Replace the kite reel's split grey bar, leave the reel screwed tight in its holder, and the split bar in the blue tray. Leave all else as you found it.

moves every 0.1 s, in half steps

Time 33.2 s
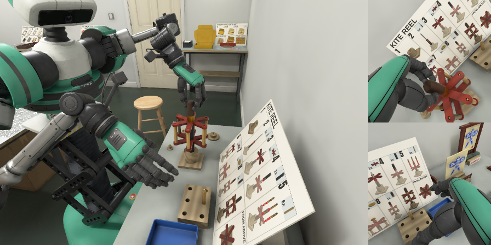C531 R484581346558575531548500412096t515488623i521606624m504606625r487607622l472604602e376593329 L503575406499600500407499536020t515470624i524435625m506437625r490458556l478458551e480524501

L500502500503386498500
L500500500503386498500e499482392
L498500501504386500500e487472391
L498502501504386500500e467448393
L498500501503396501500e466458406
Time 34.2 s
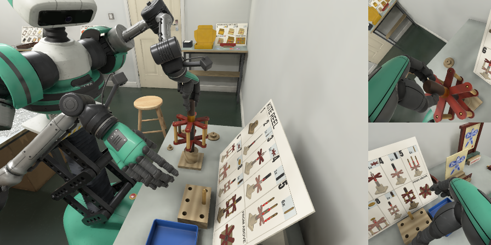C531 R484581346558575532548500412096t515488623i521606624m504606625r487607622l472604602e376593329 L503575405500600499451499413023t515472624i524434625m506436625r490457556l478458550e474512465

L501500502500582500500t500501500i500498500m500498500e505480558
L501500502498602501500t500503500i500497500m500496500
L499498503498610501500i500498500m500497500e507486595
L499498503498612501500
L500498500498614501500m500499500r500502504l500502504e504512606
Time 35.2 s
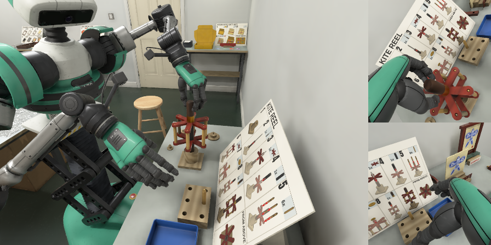C531 R484581346558575531548500412096t515488623i521606624m504606625r487607622l472604602e376593328 L503575406500600502435498576030t515476624i524431625m506430625r490460563l478460556e476518508

L502498499497592502500r500500502l501501502
L502498496497592502500r500500502l501501502
L502498496497592502500e523572484
L502498499498598501500
L500500500499606503500t500499500l500500501
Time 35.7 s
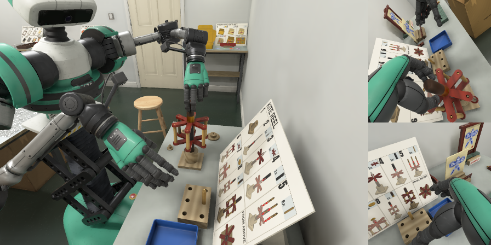C531 R484581346558575531548500412096t515488623i521606624m504606625r487607622l472604602e376593329 L504575405501600501515499599030t515476624i524431625m506430625r490460566l479461559e481534507

L501500497499602503500t500495500i500504500m501504500
L500500496498590501500
L498498497498560501500t500495500i500504500m500504500
L497498499t500496500m500505500
Lt500501500i500499500
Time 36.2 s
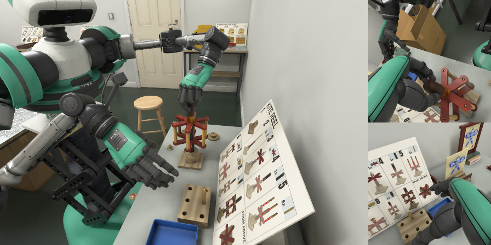C531 R484581346558575531548500412096t515488623i521606624m504606625r487607622l472604602e376593329 L503575405500600500572500570022t515471625i524434625m506435625r490460566l479461560e484539492

L499500503502500499500t501496499i499502500m500501500
Lt501490497i499504499m500502498r500500498l500499498
L500500500500496500500t500492498m500501499r500500497l501500497
L500500500500468500500t500492498m500502499r500500497l501499497e497490530
L501500502500436500500t500492498i500505499m500504499r500500497l501499497
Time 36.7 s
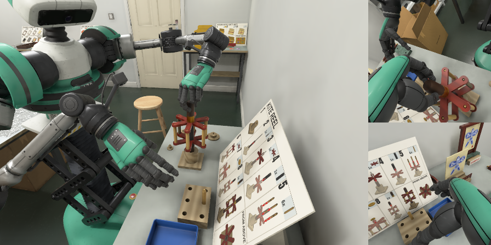C531 R484581346558575532548500412096t515488623i521606624m504606625r487607622l472604602e376593329 L503575405501600500565499576021t514470624i524434625m507435625r490460563l479461557e484538494

L500500504500410500500t502490498r500500497
L499500503500394500500t503489497i499506499m499505498r500500497l500500498e479472576
L498500501500394500500t503488497m499506498r500500497l500500498
L498500501500398500500t503487496i499507498l500500498
L498500501500402500500i499507498r500499497l500499498e486456523
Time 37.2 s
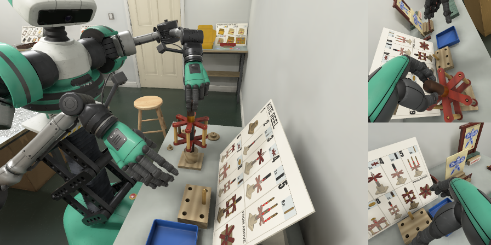C531 R484581346558575531548500412096t515488623i521606624m504606625r487607622l472604602e376593329 L504575405500600501481499598020t514470624i524435625m506436625r490460559l479460553e479531510

L499500503499404498500l500499498
L499500503502402499500
L498500501502396499500r499499499l500499499e501454452
L498502501502390499500
L498500501503386498500e504456411
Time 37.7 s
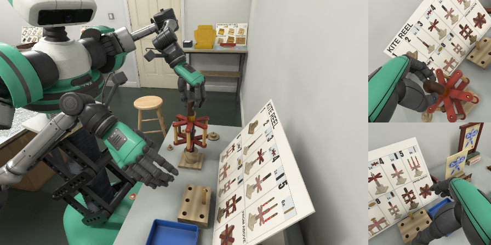C531 R484581346558575531548500412096t515488623i521606624m504606625r487607622l472604602e376593329 L503575406499600499410499544020t514470624i524435625m506436625r490458556l478458551e478520503

L501500502503386498500r500498499
L500500500503386498500e499478392
L500500500503386501500
L498500501503386501500e481478392
L498500501503392501500e470470401
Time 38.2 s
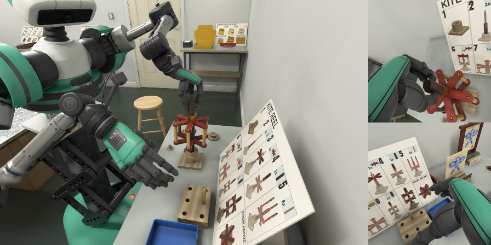C531 R484581346558575531548500412096t515488623i521606624m504606625r487607622l472604602e376593329 L503575406499600498417499444020t514470624i524435625m506436625r490457556l478458551e477513477

L500498500504404500500
L500498500503428501500t502492498i499504499m500503499e488508439
L498500501501462502500t500499500i500501500m500501500
L499500503500500500500t500501500i500499500m500499500
L499500503501540502500t500501500i500498500m500498500
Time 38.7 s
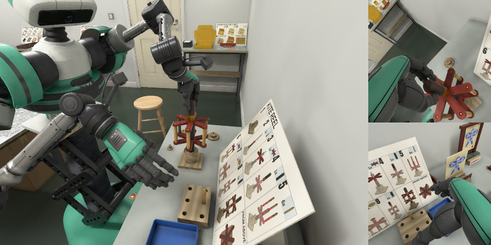C531 R484581346558575531548500412096t515488623i521606624m504606625r487607622l472604602e376593329 L503575406500600499454499411022t514472624i524434625m506436625r490457556l478458551e474512465

L499500503501572502500t501501500i500497500m500497500
L499500503498596501500t500501500i500497500m500497500e506480571
L501500502498608501500t500502500m500497500
L501498502498612501500e506494597
L500498500498612501500i500499500
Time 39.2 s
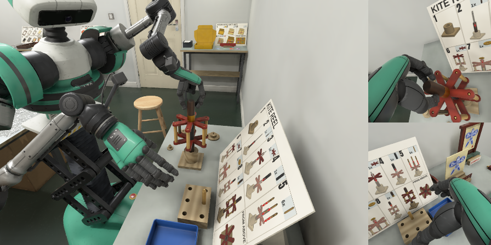C531 R484581346558575532548500412096t515488623i521606624m504606625r487607622l472604602e376593329 L503575406499600500403499477029t514475624i524431625m506431625r490457556l478458551e476509484

L497500499498614501500r500501502l500501501e504522606
L499500498498612501500t500501500r500502504l501502503
L499498498498610501500m500499500r500501503l501502503e500540587
L502498499497608502500r500501506l501501505
L501500497497602502500t501501500r500501505
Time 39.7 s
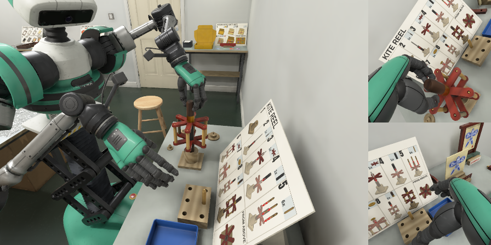C531 R484581346558575532548500412096t515488623i521606624m504606625r487607622l472604602e376593328 L503575406499600502429498571030t514476624i524430625m506430625r490459560l479460555e476518507

L503498498497596502500r500500503e507544526
L501498497497594502500i499500500r500500502l500500502e514552508
L502496496497594502500r500500502e523576488
L502500499498598501500l500500502
L502500499498604501500
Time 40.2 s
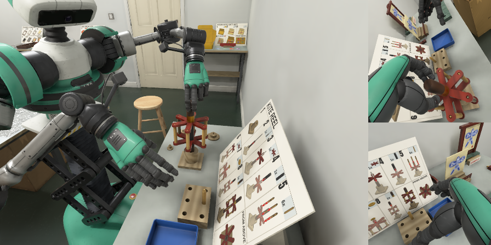C531 R484581346558575531548500412096t515488623i521606624m504606625r487607622l472604602e376593328 L504575405501600502510498600031t515476624i523430625m506430625r490459565l479461559e481533507

L500498496499604503500t500495500i500505500m500505500r500501501
L498498497499594503500
L498498497499570503500i500505500m500505500
L499500498499534503500t500496500m500505500
Lt500499500i500501500m501500500
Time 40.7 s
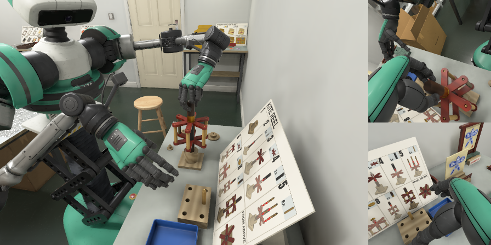C531 R484581346558575531548500412096t515488623i521606624m504606625r487607622l472604602e376593329 L503575405500600500571500570022t515472625i524435626m506436625r490460566l479460559e484539491

L499500503t500494499i500503499m500501499r500500499l500500499
Lt501489497i499506498m500504498r500500497l500500497
Lt501486496i499508498m500506498l501500497
L500500500502486499500m500506498r500500497
L501498502502456499500t501487496i499509498m500507498r500500497l501499498e494488544
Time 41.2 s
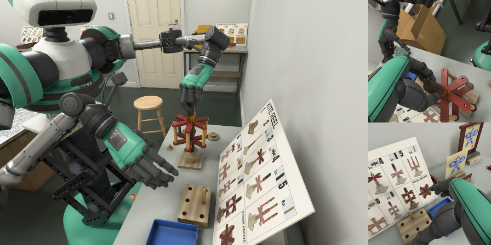C531 R484581346558575532548500412096t515488623i521606624m504606625r487607622l472604602e376593329 L503575405500600501569499573020t515470624i524435626m506436625r490460563l479460557e484539492

L501500502499424498500l500500498
L499500503499402498500t502486496i499508498r500500497l500500498
L498500504500394500500l500500498e479470572
L499500503500396500500r500499497l500499498
L498500501500400500500
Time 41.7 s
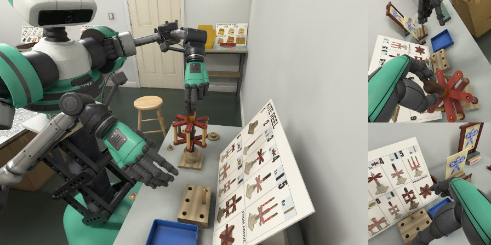C531 R484581346558575531548500412096t515488623i521606624m504606625r487607622l472604602e376593329 L504575406500600501492499600020t515471624i524436625m507437625r490460559l479460553e480532509

L498502501500402500500r500499498l500499498e487456510
L499502503499400498500
L499502503501396497500e498454466
L498502501502390499500t503485496r499499499l500499499
L500502500503388498500e506458419
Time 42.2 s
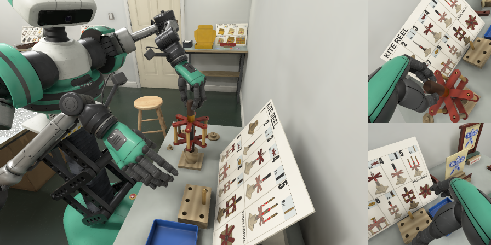C531 R483581346558575531548500412096t515488623i521606624m504606625r487607622l472604602e376593329 L503575406499600499415499552020t515471624i524436625m507437625r490459557l478458551e478521505

L500502500503388498500
L499500503504386500500r500498499e501470394
L498500501503386501500
L498502501504386500500e489486391
L497502499504388500500e473470392
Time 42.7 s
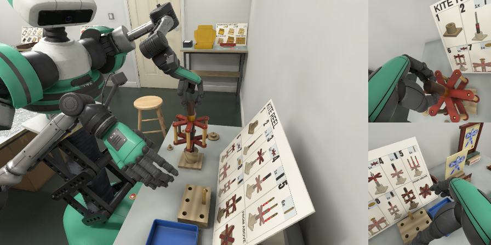C531 R484581346558575531548500412096t515488623i521606624m504606625r487607622l472604602e376593329 L503575406499600498412499453020t515471624i524436625m507437625r490457555l478458551e478515479

L497500499504398500500e471476407
L499500498502412499500t502488497i499506498m499505498
L500500500502446499500t501495499i499503499m500502499
Lt500501500i500499500m501500500
L501500502501522502500t500501500m500499500
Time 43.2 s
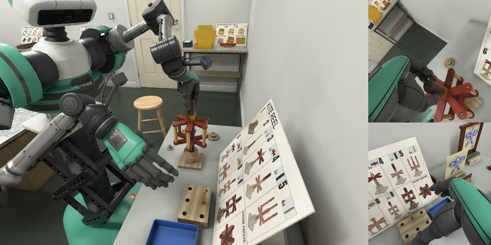C531 R484581346558575531548500412096t515488623i521606624m504606625r487607622l472604602e376593329 L503575405500600500456500410022t515472624i524436625m507436625r490457555l478458551e475513465

L499500503499558503500t500501500i500498500m500498500e501480537
L499500503498586501500t500502500i500498500m500497500
L499500503498602501500t500504500i500496500m500496500
L501500502498610501500e507490595
L501498502498612501500t500501500i500497500m500497500r500502504l500502503
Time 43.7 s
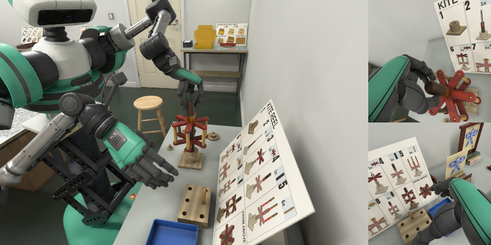C531 R484581346558575532548500412096t515488623i521606624m504606625r487607622l472604602e376593329 L503575406499600500406499467030t515477624i524431626m507432625r490457555l478458551e476509482

L500498500498612501500e504514606
L499498498498612501500l500501503
L499500498497612499500r500501505l501500503e499536594
L500500500497610499500l501500503
L502498499497604502500r500501504l500500503
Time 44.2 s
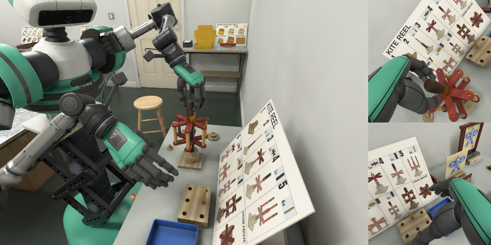C531 R484581346558575532548500412096t515488623i521606624m504606625r487607622l472604602e376593328 L503575406500600502423499564032t515476624i524430626m507430625r490460563l478460556e476517506

L503498498497598502500r500500502l500500502
L503498498497594502500r500500502l500500502
L502498496498592501500r500500502e518564496
L502498496498594501500e525574475
L502500499499600503500l501501501
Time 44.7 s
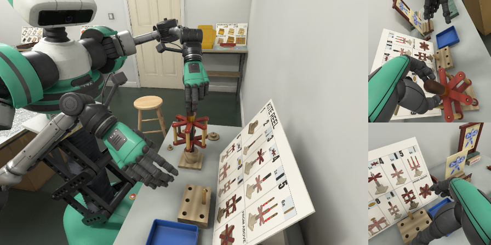C531 R484581346558575531548500412096t515488623i521606624m504606625r487607622l472604602e376593328 L504575405501600502500498600032t515476624i524430626m507430625r490460566l478460559e480532508

L502500499499606503500t500497500i499503500m500502500
L498498497499600503500t500495500i499506500m500505500
L496500498499586503500t500495500m500505500e512510424
L499498498499552503500t500495500i500506500m500505500
L500498500500520500500t499500500i500502500
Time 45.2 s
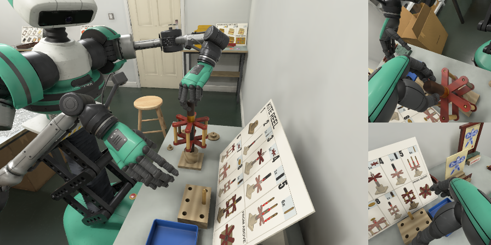C531 R484581346558575531548500412096t515488623i521606624m504606625r487607622l472604602e377593328 L504575405500600500571500571023t515472625i524435626m507435626r490460566l479461559e484538492

L498500501t500494499i500503499m500502499r500500499
Lt501488497i499505498m499504498r500500497l500500497
Lt501484495i499507497m499505497
L500500500501494502500i499507498r500500497
L500498500500468500500i499509498m500507498r500500497l501499498
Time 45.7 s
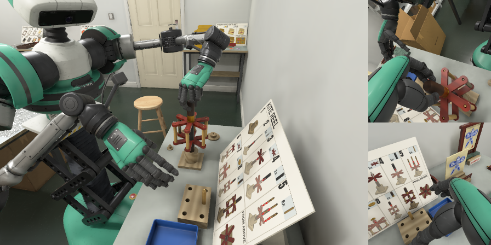C531 R484581346558575531548500412096t515488623i521606624m504606625r487607622l472604602e376593328 L503575405500600501571499571020t515470624i524435625m506436625r490460563l479461557e484538492

L501498502500436500500m500508498r500500497l501499498
L500500504500410500500r500500497l501499498e484482578
L499500503500396500500t502485496r500500497l500500498
L499500503500394500500
L498500501499398498500r500499498l500500498
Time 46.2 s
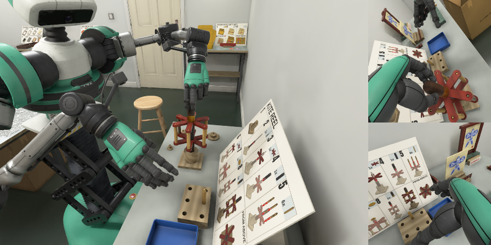C531 R483581346558575531548500412096t515488623i521606624m504606625r487607622l472604602e376593329 L504575405499600501500499600020t515471624i524436626m506436625r490460559l479460553e480534508

L499500503501400497500e484450524
L499502503502402499500
L499502503502400499500r500499499l500499499
L499502503502392499500
L499502503502388499500e504454427
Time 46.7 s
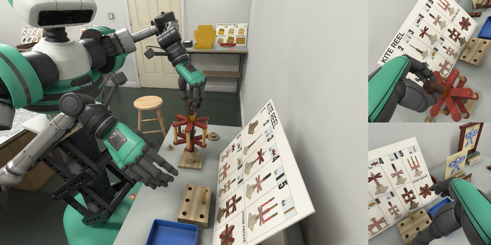C531 R483581346558575531548500412096t515488623i521606624m504606625r487607622l472604602e376593328 L503574406499600500419499559020t515471624i524436626m506436625r490459557l478459551e478523506

L500500500502386499500t503485496r499499499
L500500500503386498500
L498500501503386498500e499480392
L498500501503386501500
L498502501503386501500e480476395
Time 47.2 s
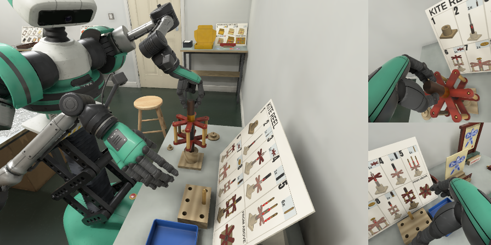C531 R484581346558575531548500412096t515488623i521606624m504606625r487607622l472604602e376593329 L503574406500600499408499461020t515471624i524436626m506437625r490458556l478458551e479516482

L498500501503392501500e470470398
L497500499504406500500
L499500498503432501500t501492498i499504499m500504499e484500447
L500500500500468500500t500499500i500501500m500501500
L499500503500506500500t500501500i500499500m500499500
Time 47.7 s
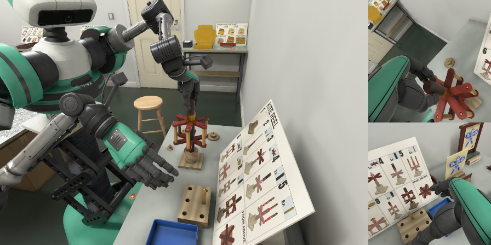C531 R484581346558575531548500412096t515488623i521606624m504606625r487607622l472604602e376593329 L503574405500600499456499410021t515472624i524436626m506436626r490458556l478458551e474512464

L499500503501544502500t500501500i500498500m500498500
L501500502500574500500t500502500i500498500m500498500
L501500502498596501500t500502500i500497500m500497500e506478574
L499500503498608501500t500504500i500496500m500496500r500501502l500501502
L499498503498612501500t500503500r500502506l500501503e505494600
